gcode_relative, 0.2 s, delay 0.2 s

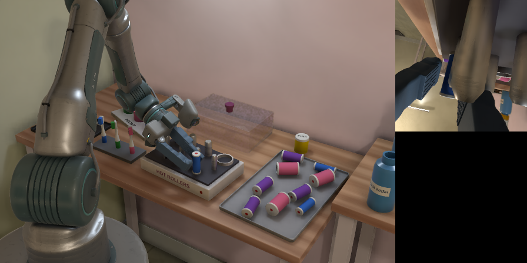R 467 25 80, -1 -87 -49, 100 -3 4, 28. Base. Camera -367 -624 780, 68 53 -51, 60 -80 -2

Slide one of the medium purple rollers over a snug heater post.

G91 G1 X1.7 Y5.6 Z25.7 A0.5 B0.0 C1.0 S28.0
